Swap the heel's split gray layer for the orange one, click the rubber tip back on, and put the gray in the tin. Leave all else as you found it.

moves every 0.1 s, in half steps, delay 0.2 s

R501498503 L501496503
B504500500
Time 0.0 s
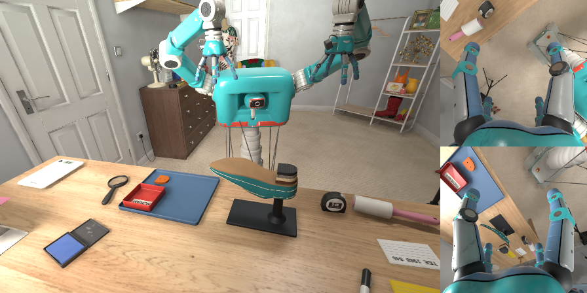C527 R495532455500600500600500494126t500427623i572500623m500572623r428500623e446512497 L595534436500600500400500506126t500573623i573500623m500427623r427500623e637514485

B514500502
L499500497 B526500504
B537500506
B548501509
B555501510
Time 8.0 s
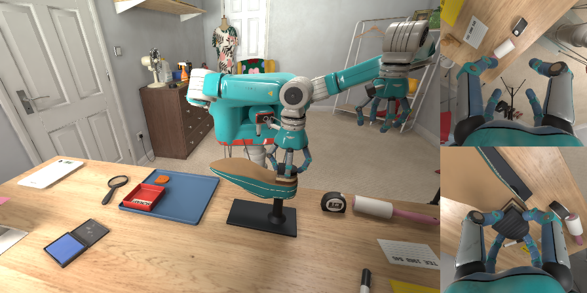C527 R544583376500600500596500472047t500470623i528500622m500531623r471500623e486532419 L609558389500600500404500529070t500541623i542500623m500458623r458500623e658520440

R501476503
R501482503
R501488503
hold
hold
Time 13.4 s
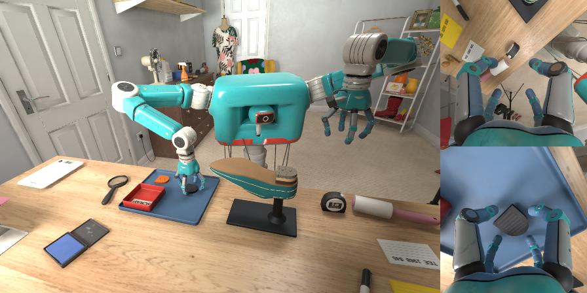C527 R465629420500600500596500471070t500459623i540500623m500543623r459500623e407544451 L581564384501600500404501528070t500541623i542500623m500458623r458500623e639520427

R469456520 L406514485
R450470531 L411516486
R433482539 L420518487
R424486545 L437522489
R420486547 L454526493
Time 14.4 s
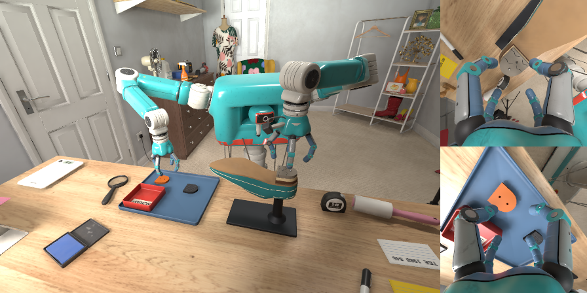C527 R437616435500600499596500471070t500458623i541500623m500542623r459500623e397536490 L544576376500600500404500528070t500541623i542500623m500458623r458500623e604528418

R488514507
hold
R501500503
hold
hold
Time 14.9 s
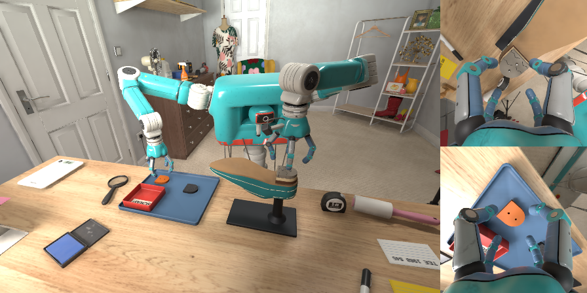C527 R431621438500600500596500471070t500458623i541500623m500542623r459500623e397536494 L544576376500600500404500528070t500541623i542500623m500458623r458500623e604528418

R499496502
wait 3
R501502498 L500502500
R502510497 L499510497
R502520494 L499520497501502498500
R502528494498498499500 L498528499
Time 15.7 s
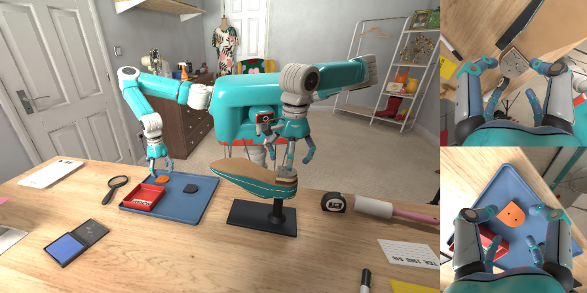C527 R431621438500600500596500470070t500458623i541500623m500542623r459500623e397536494 L544577376500600500404500528070t500541623i542500623m500458623r458500623e604529418

R502532497 L498530499
R503530499t500504500i496500500m500496500r504500500 L499528502t500496500i496500500m500504500r504500500e504510498
R500522500t500505500i495500500m500495500r505500500 L501520503t500495500i495500500m500505500r505500500e506506499
R499512502 L501512503t500495500i495500500m500505500r505500500e503502499
R501504503t500505500i495500500m500495500r505500500 Lt500495500i495500500m500505500r505500500
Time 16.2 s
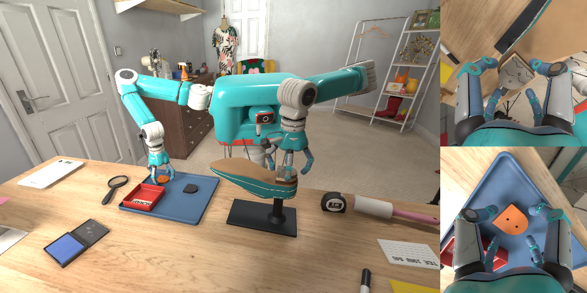C527 R432630437500600500596500471067t500460623i540500623m500541623r460500623e397538488 L544585375501600500404500529067t500540623i540500623m500460623r460500623e604532416

Rt500504500i496500500m500495500r505500500 Lt500495500i495500500m500505500r505500500
Rt500504500i496500500r505500500 Lt500495500i495500500m500505500r505500500
Rt500504500i496500500m500496500r505500500 Lt500495500i495500500m500505500r505500500
Rt500504500i496500500m500496500r505500500 Lt500501500i494500500m500506500r506500500
Rt500499500i496500500m500499500r505500500 Lt500501500i497500500m500501500r506500500
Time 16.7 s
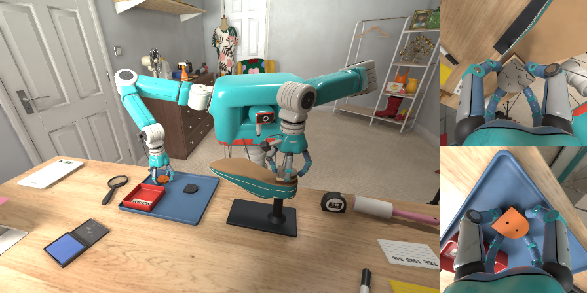C527 R432631437500600500596500471054t500466623i534500623m500534623r467500623e397538487 L544587376500600500404500529053t500533623i533500623m500466623r467500623e604532416

Rt500499500i496500500m500501500r499500500 Li500500499r506500500
Ri496500500r499500500 Lt500494499i492500498m500508498r507500498
Rt500506499i494500499m500493499r508500498 Lt500486496i480500493m500520493r518500493
Rt500514496i482500494m500480494r520500493 Lt500478492i469500487m500531487r528500486
Rt500522492i473500487m500470487r531500486 Lt500477491i467500484m500532484r530500484
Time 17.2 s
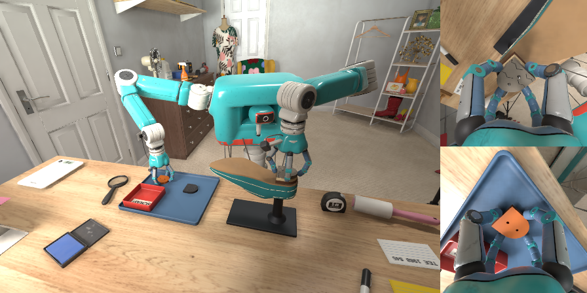C527 R432631437500600500596500471055t500466623i530500623m500535623r467500623e397538487 L544586376500600500404500529052t500533623i532500623m500468624r471500624e604532416

Rt500522491i470500485m500469486r531500485 Lt500478491
R500494500
R500486500i472500486 L500488500m500531485
R500472500r531500485 L502478501
R502450501 L502460501499500502500
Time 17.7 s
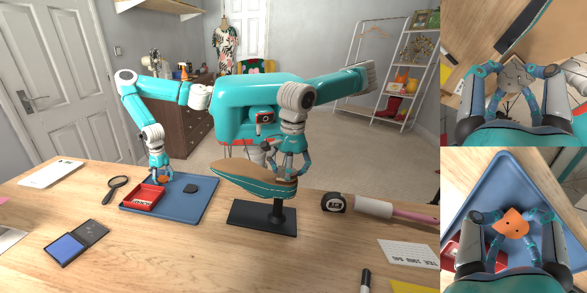C527 R432631437500600500596500471049t500470623i528500622m500532622r469500623e397538487 L544586376501600501404500528049t500531623i531500623m500469623r473500623e604532416

R504430498 L506448502499498502500
R518416491502500501500 L522448503499494502500
R538410480 L543454505500490500500
R556416468 L566462506500484500500
R567424461 L582468507500480500500
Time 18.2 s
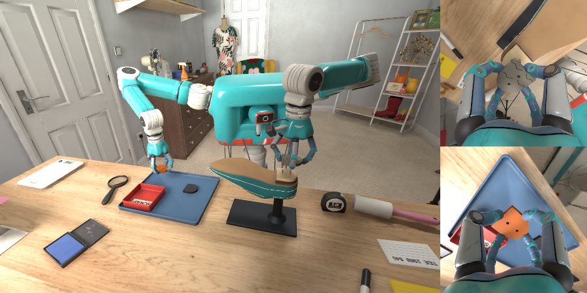C527 R434614435500600500596500471049t500470623i528500622m500532622r470500623e397535492 L547576376499600500403499525049t500531623i531500623m500469623r473500622e606528418

R574430458e513486424 L591472508500478500500
R574432458 L594474508500478500500
R572432457 L595472509501476498500
R574434458 L595472509501476498500
R575434457 L594472508500478500500e569482534
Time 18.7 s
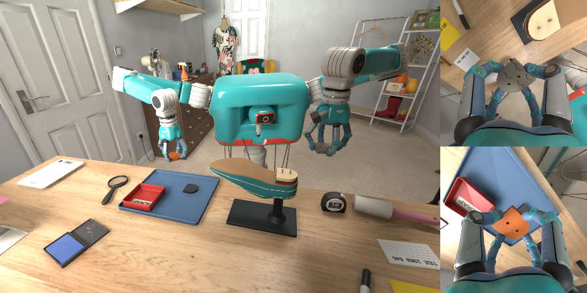C527 R453595424499600500596501471049t500470623i528500622m500532622r470500623e400532476 L571568377499600500400499506049t500531623i531500623m500469623r473500622e626523422

R578436456 L594472508500478500500e565484536
R580442453 L593470509499476497500
R583450452 L588474509501478498500
R586460452 L575478507500482500500
R587468450 L562480505500484500500r528500486
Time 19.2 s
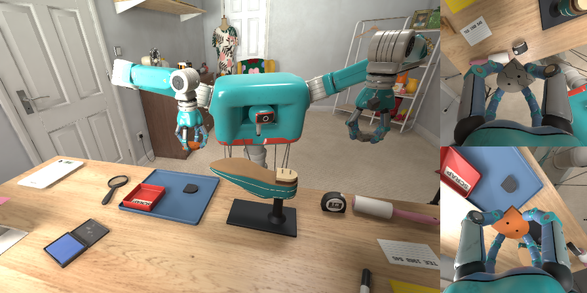C527 R475578412499600501596501471048t500470623i528500622m500532622r470500623e413525453 L597561379500600500401500483049t500531623i531500623m500469623r473500622e645519431

R591474448 L543484505501488498500
R591482448e585488442 L524490504
R591490448e588492448 L511494502500498500500
R591494448e591502451
R593496447e597504457
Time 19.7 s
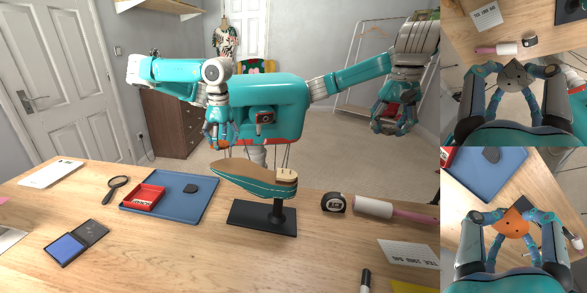C527 R500572397499600501596501471048t500470623i528500622m500532622r470500623e434521434 L610558380500600500404500473049t500531623i531500623m500469623r473500623e653519436

R593498447e601506464
R591498448
R591498448 L501496503
R591496448
R587498450
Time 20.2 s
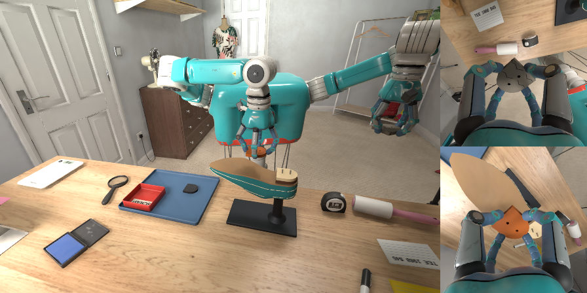C527 R526572382499600501596501471049t500470623i528500622m500532622r470500623e463523422 L610558380500600500404500473049t500531623i531500623m500469623r473500623e654519437

R571504459
R555510469
R532512481
R518514491
R505508496498500499500
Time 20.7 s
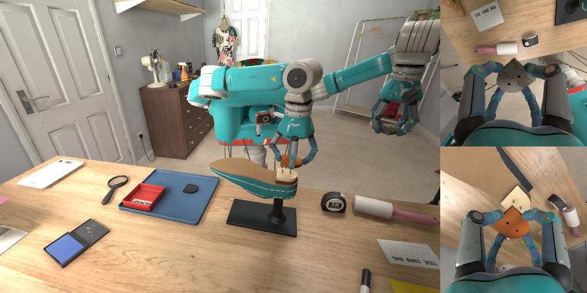C527 R545574371499600501596501472048t500470623i528500622m500532622r470500623e494531421 L610558380500600500404500473049t500531623i531500623m500469623r473500623e654519437

hold
R499496502
hold
hold
R498500506
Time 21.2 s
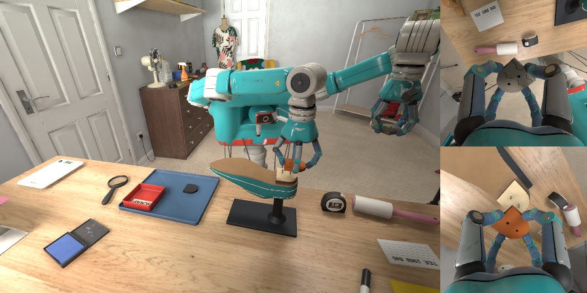C527 R547576370500600501596500472048t500470623i528500622m500532622r470500623e498533422 L610558380500600500404500473049t500531623i531500623m500469623r473500623e654519437

R495506514
R492514526e458486491
R489518531500498500500
R490514529
R493508522
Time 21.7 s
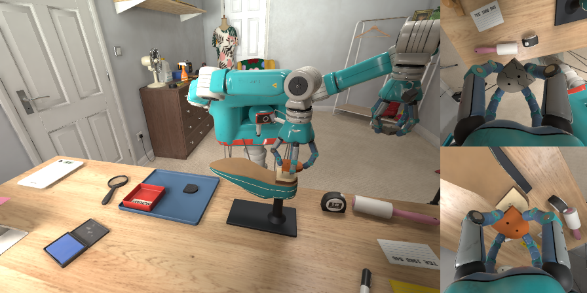C527 R545579373500600500596500472048t500470623i528500622m500532622r470500623e492531421 L610558380499600500404500473049t500531623i531500623m500469623r473500623e654519437

R497502512 Li467499483r528499487
hold
hold
hold
hold
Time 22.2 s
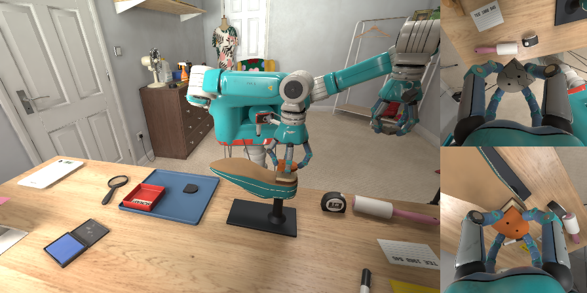C527 R544581377500600500596500472048t500470623i528500622m500532622r470500623e486530420 L610558380500600500404500473049t500531623i531500623m500469623r472500623e654519437

R502500501
R502504501500502500500
R500506500
R499506502
R501508503
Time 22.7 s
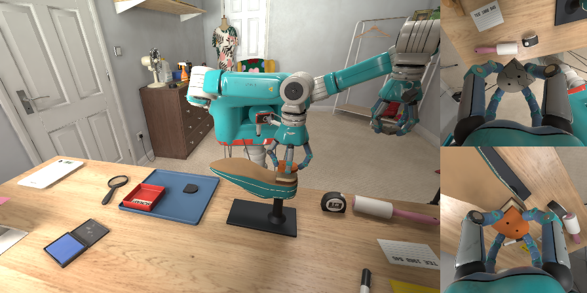C527 R544582377500600501596501472048t500470623i528500622m500532622r470500623e486531420 L610558380500600500404500473049t500531623i531500623m500469623r472500623e654519437

R501508503i473501487
R501508503
R501508503
R501510503
R501510503
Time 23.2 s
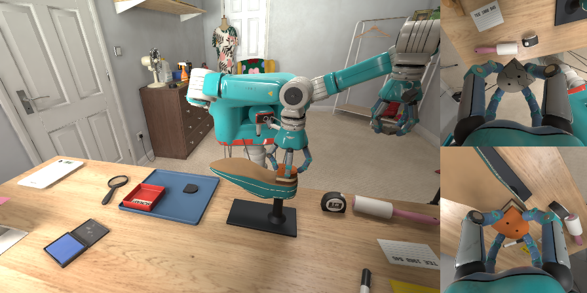C527 R544584377500600501596501472048t500470623i528500622m500532622r469500623e486532419 L610558380500600500404500473049t500531623i531500623m500469623r472500623e654519437

R501508503
R501508503
R499498502
R501496503
hold
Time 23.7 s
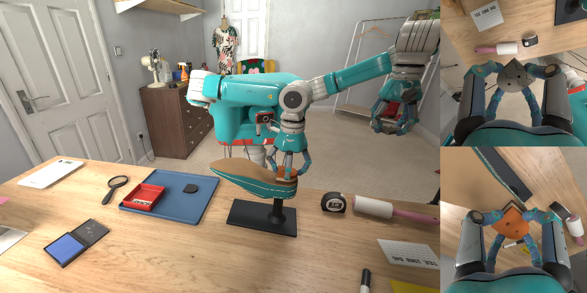C527 R544586377500600500596500472048t500470623i528500622m500532622r470500622e485533419 L610558380500600500404500473049t500531623i531500623m500469623r472500623e654519437

hold
Lt500478490i467499483r528499487
hold
Rt500520492i474501489m501471488r530501487
Rt500510497i487500496m500485496r515500496 Li467499483r528499487
